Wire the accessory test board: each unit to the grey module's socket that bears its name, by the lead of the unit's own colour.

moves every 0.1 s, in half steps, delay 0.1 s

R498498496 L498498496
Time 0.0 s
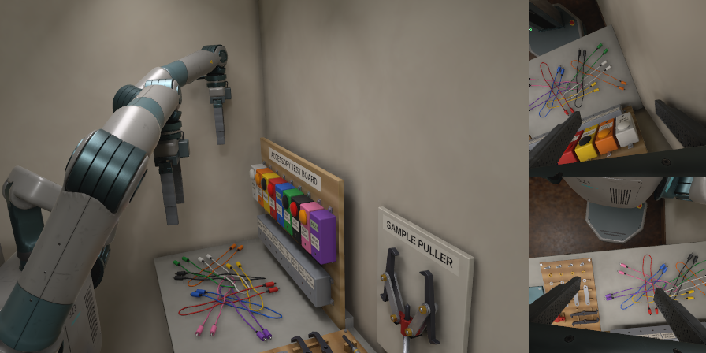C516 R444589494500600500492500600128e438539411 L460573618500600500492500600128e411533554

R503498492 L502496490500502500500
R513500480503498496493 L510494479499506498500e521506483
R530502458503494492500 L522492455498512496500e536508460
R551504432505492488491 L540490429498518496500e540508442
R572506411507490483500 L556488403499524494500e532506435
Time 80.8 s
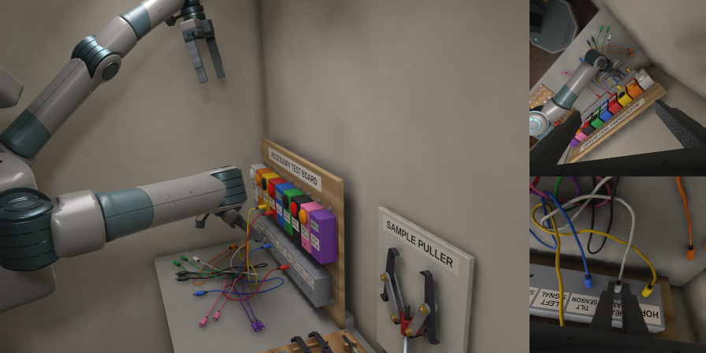C516 R488655598565573522467501594012e471579506 L461522598522597493528500596128e388501558

R495498494
hold
hold
hold
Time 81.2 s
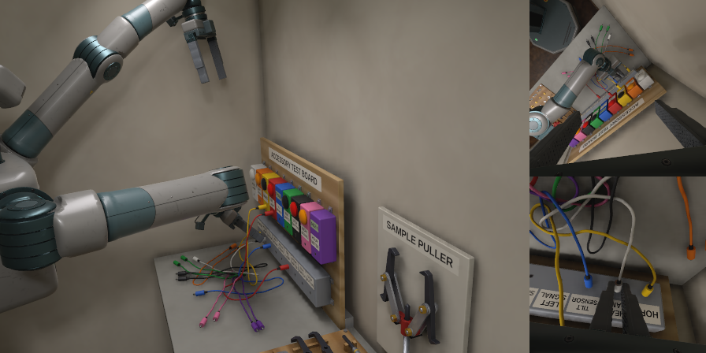C516 R488655598566572523467500594012e471579506 L462522599522597493528500596128e388501558

hold
hold
R498496496500500500500
hold
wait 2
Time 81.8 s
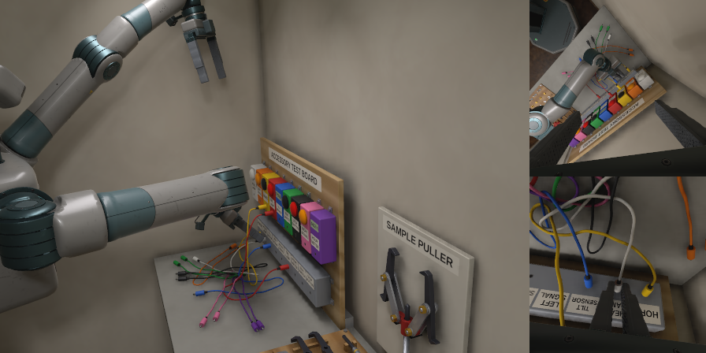C516 R488655598565572523467500594012e471579506 L461522598522597493528500596128e388501558

R499498498
hold
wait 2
R498498496500500500510
R498498496500500500507
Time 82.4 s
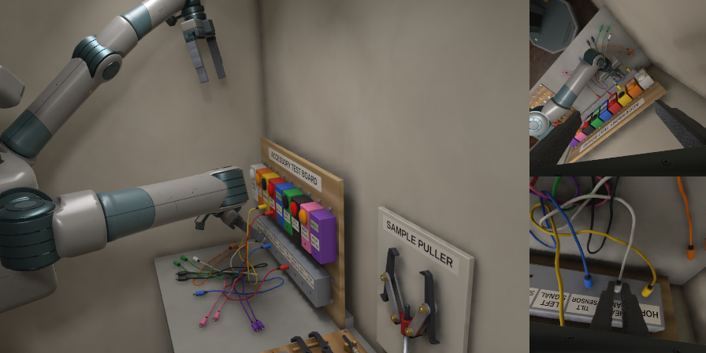C516 R488655598566572523467500594012e471579506 L461522598522597493528500596128e388501558

hold
hold
R496494497
R489486496
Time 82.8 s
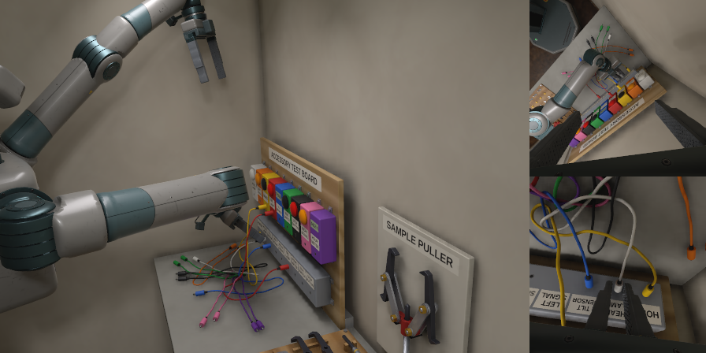C516 R488655597565572523467500594019e471579506 L461522598522597493528500596128e388501558

R479476495
R465466493501498497500
R452458493501496497500
R436456505503486492500
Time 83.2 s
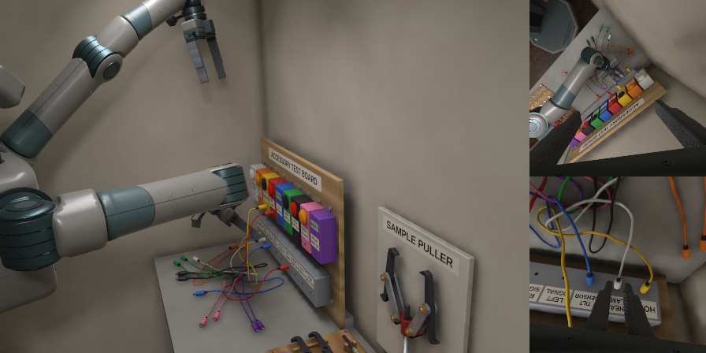C516 R484650597566571524466500594019e471576506 L461522598522597493528500596128e388501558

R426462521505476488500
R422478541506468486500
R430492557508464485500
R442510571510462484500
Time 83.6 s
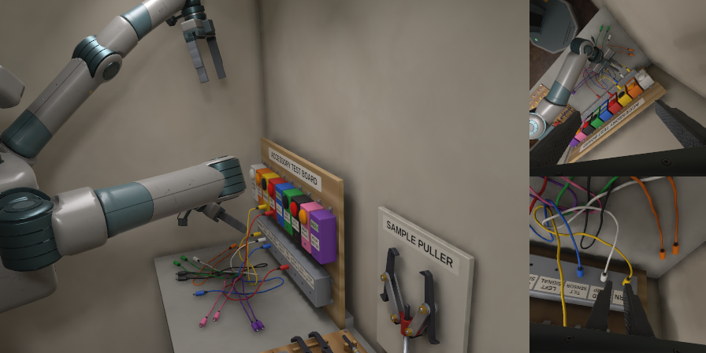C516 R473646601566567534454500589019e469573508 L461522598522597493528500596128e388501558

R457526580510460484500
R471542577512460483500
R487556569513462485500
R498570559513464487500
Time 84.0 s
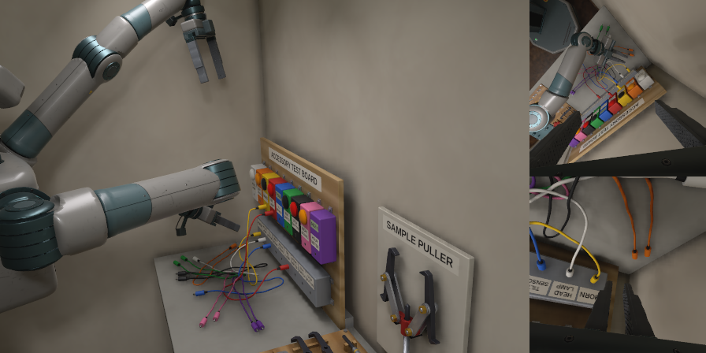C516 R466651614563558552436501576019e465577512 L461522599522597493528500596128e388501558

R508574547513466489500
R511566535510476493500
R511548521506484495500
R507526510
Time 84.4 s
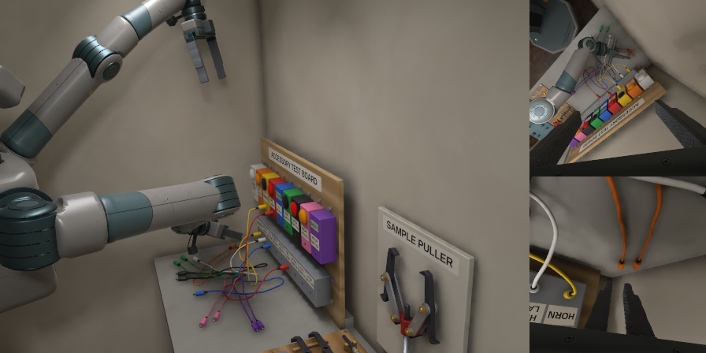C516 R468663622555550567423500564019e465588512 L461522598522597493528500596128e388501558

hold
R500500500500500500500
hold
R499498498
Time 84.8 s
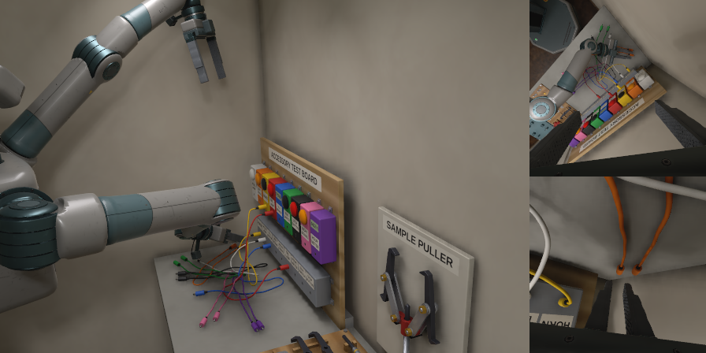C516 R468665623555550567422500563019e464589512 L461522598522597493528500596128e388501558

hold
R502504499
R503514501501502502500
R504524504
R507530505
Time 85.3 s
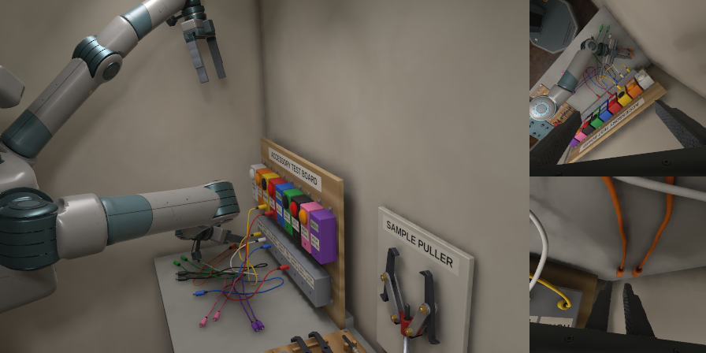C516 R468666623555550567422500563019e464590512 L461522598522597493528500596128e388501558

R505532506
R504528504
R502518504
R500510500
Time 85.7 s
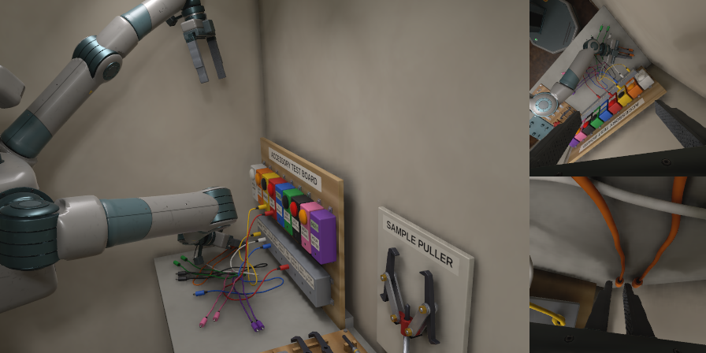C516 R470672625555550567423500564019e462595512 L461522598522597493528500596128e388501558

hold
hold
R499496498500500500480
hold
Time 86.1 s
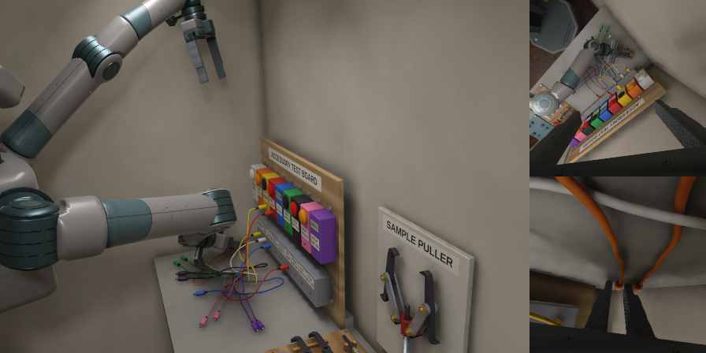C516 R470673625555550567423500563012e462595513 L461522598522597493528500596128e388501558

hold
R498490496
R495476494
R492460488500506500500
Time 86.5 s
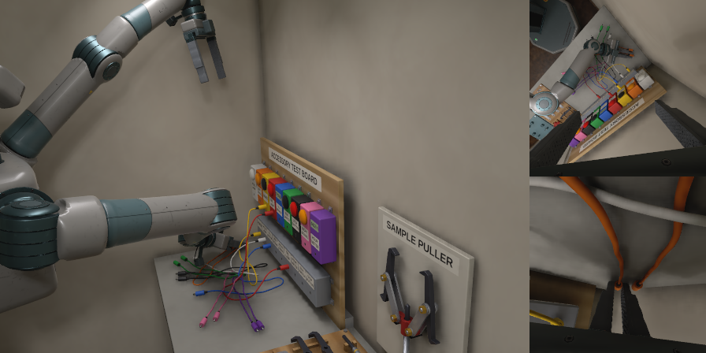C516 R470672625555550567423500563012e462595513 L461522598522597493528500596128e388501558

R488446481500514500500
R489448479500524500500
R490456480500528500500
R481462467498530501500
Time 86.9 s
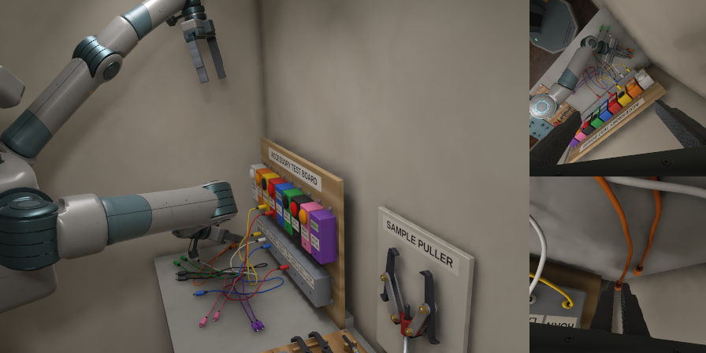C516 R468664622561550561430499571012e462590514 L461522598522597493528500596128e388501558

R466454445498530501500
R448444423500526500500
R434438408500518500500
R429438399500512500500
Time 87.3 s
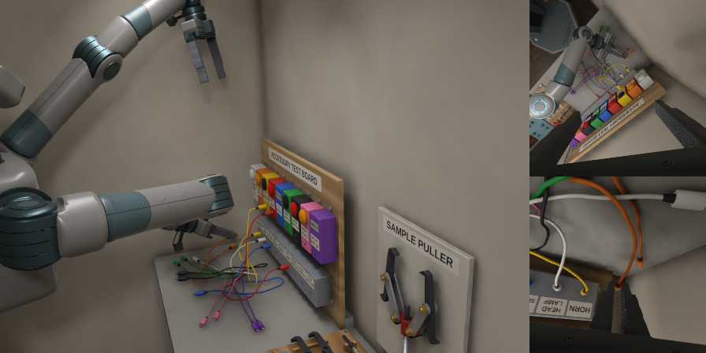C516 R462657613569551552440499580012e460587516 L461522599522597493528500596128e388501558

R429436394500508500500e510442497
R439440392499508498500e502418504
R455446386499512498500e493394508
R481458391497516499500e495406503 Le504508512
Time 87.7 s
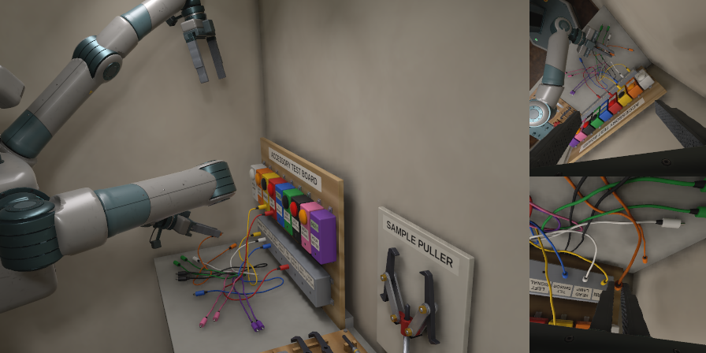C516 R450646594571551549444499583012e462573515 L461522598522597493528500596128e388501558

R512472398498520501500e504430491
R550486408498522501500e514440479
R585496415498524501500e534456461
R607500429498522501500
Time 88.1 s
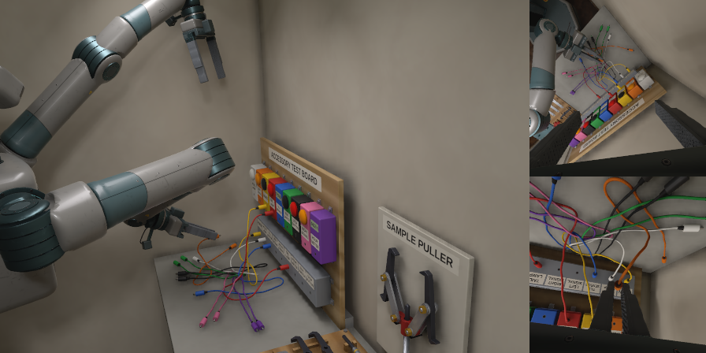C516 R456642578576551540454500589012e464562513 L461522598522597493528500596128e388501558

R614502446498516501500
R606504463500512500500
R594506473500508500500
R581514482500508500500e539520454
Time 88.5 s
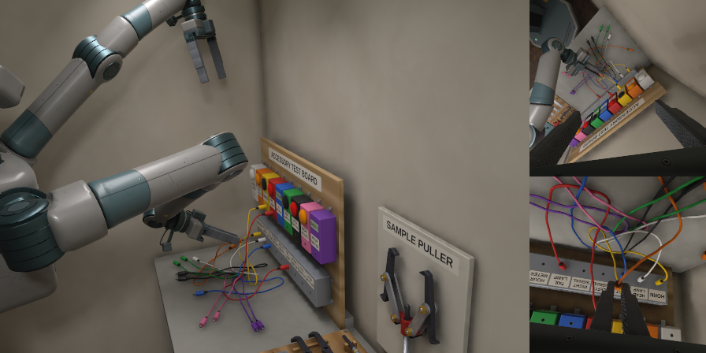C516 R473643571579552533461500592012e471560505 L461522598522597493528500596128e388501558

R572522487500508500500e534532461
R564538493500508500500
R554550500500508500500
R543550505500508500500
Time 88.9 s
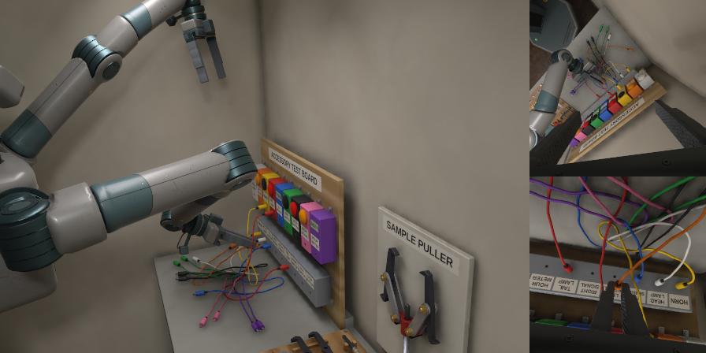C516 R486649570581552529466500594012e477565498 L461522598522597494528500596128e388501558

R536540509
R524524508
hold
hold
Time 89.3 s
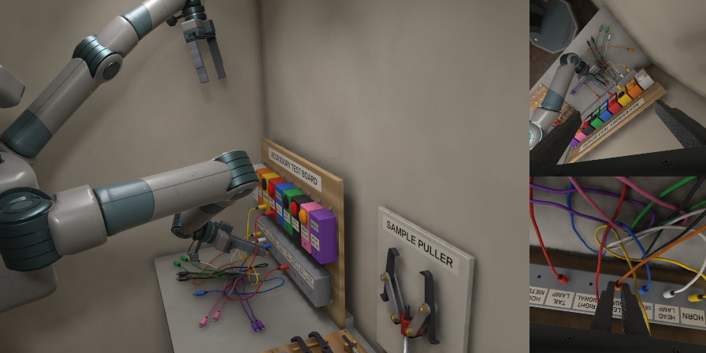C516 R491655571581552527469500595012e477569498 L461522598522597493528500596128e388501558

hold
hold
R500498500
R507498501
R516498501
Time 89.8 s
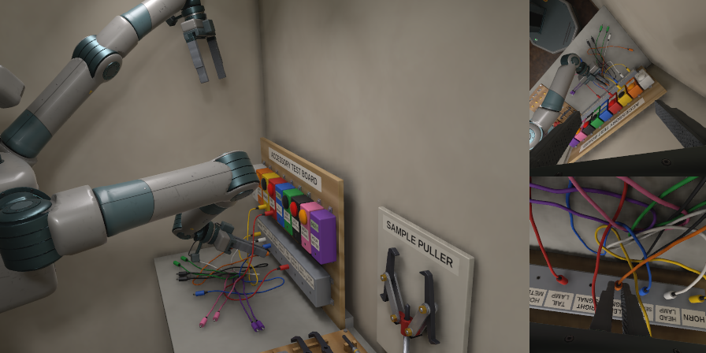C516 R491655571581552527469500595012e477569498 L461522598522597493528500596128e388501558

R521496503
R522496505
R521496507
R521498507
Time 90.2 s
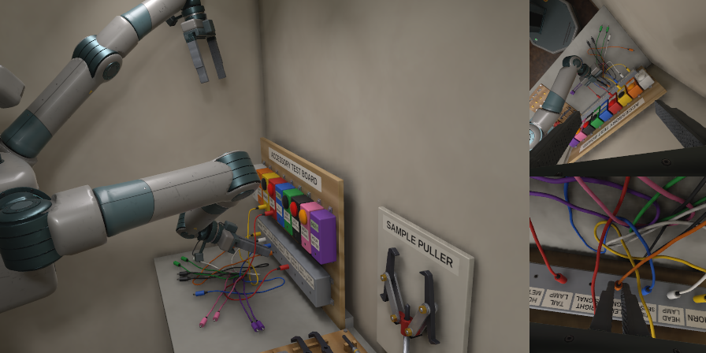C516 R494655572581552527469500595012e478569497 L461522598522597493528500596128e388501558

R524498508
R529498508
hold
hold
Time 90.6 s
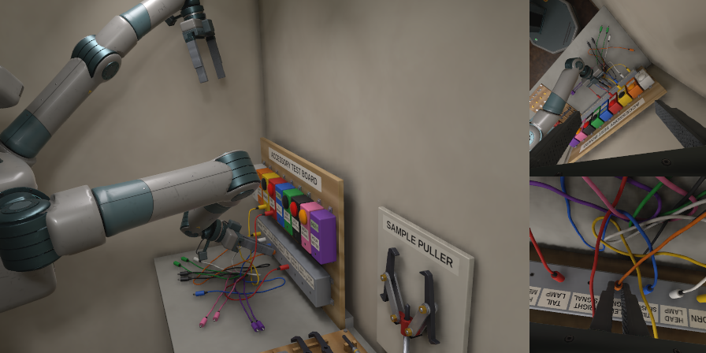C516 R497655573581553527468500595012e478569496 L460522598522597494528500596128e388501558

R507498501
R498498496
R496496496
hold
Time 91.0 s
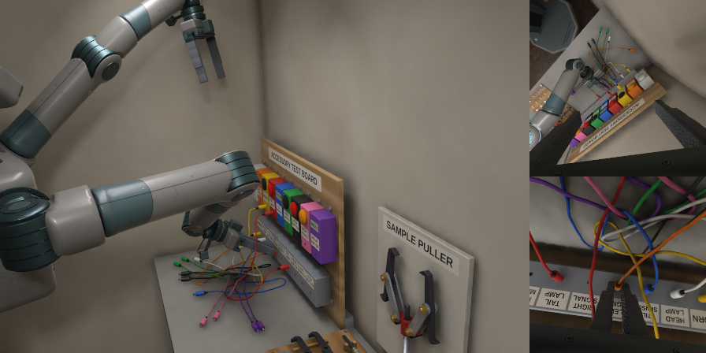C516 R497655573581552527468500595012e478569496 L461522598522597493528500596128e388501558

hold
hold
R496496497
hold
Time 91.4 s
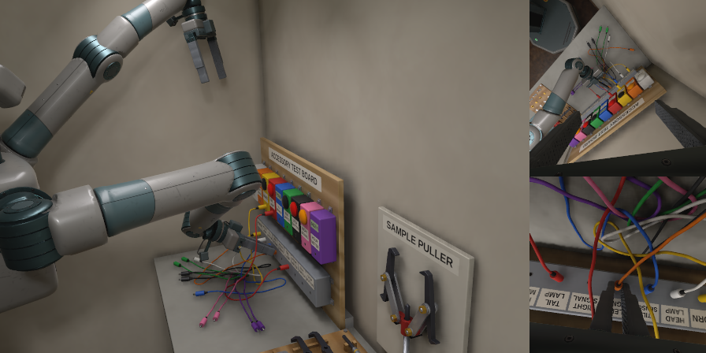C516 R497655573581552527468500595012e478569496 L461522598522597493528500596128e388501558

R497496499500500500500
hold
hold
hold
R497498499
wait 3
R497498499500500500510
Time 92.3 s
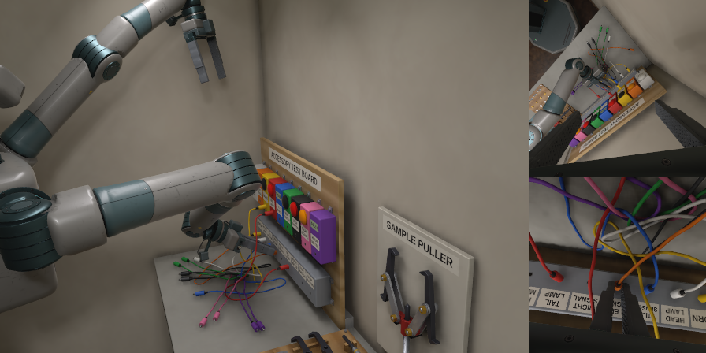C516 R497655573581552527468500595012e478569496 L461522598522597493528500596128e388501558

R497498499500500500507
hold
hold
R496496497
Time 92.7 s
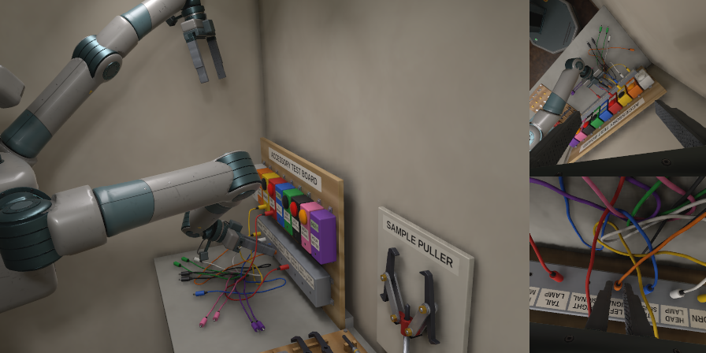C516 R497655573581552527468500595019e478569496 L461522598522597493528500596128e388501558

R488486495
R478474491
R463462489502504499500
R450456485501508497489
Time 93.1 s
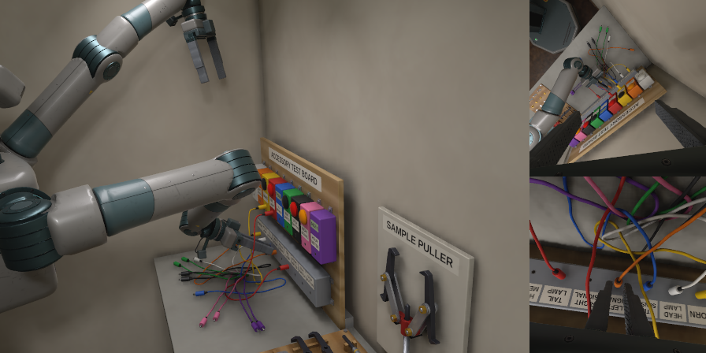C516 R495653572581552527468500595019e478568496 L461522598522597493528500596128e388501558

R435450486501520497500
R423448485500532496500
R413450483499544498500e436494579
R411456478499554503500e424478585
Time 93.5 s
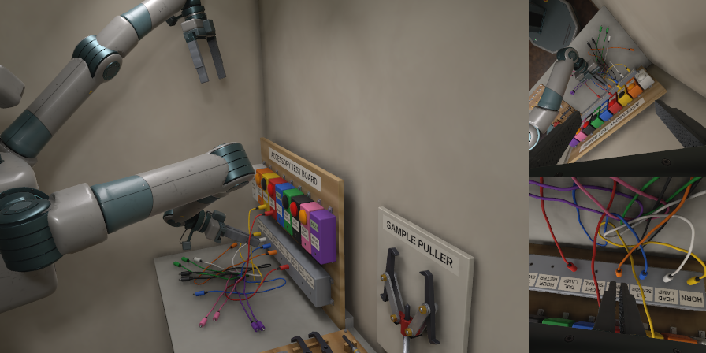C516 R485645570584551517480499598006e474565501 L461522598522597494528500596128e388501558

R418464469500562509500e419460580
R429476461501568515500e419450571
R442486455504572516500e431454554
R453496454504574516500e448474539
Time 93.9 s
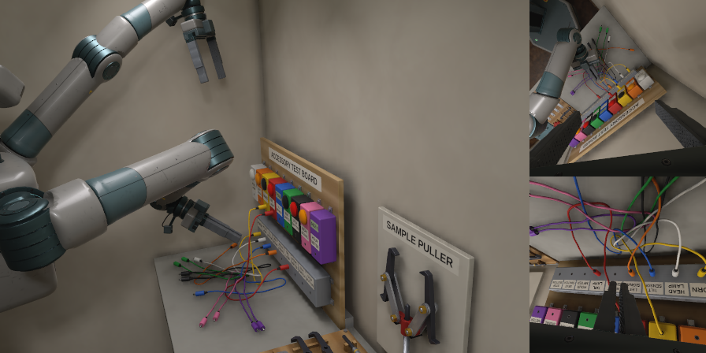C516 R472640565582555487515500599006e462559514 L461522599522597493528500596128e388501558

R462502454504574513500e460492531
R468506453504576509500e472512525
R471514447503576505500
R473524437502576504500e503542505
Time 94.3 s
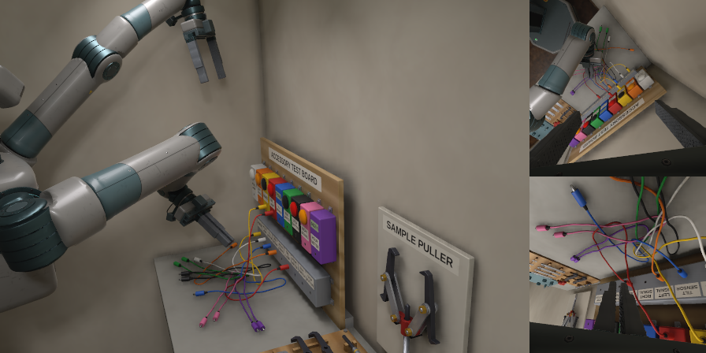C516 R465640556563561453560500580006e453557521 L461522599522597493528500596128e388501558

R477540418501574502500e515536495
R481554400500572500500e532538479
R482562393503572501500e551542463
R483564394505574502500
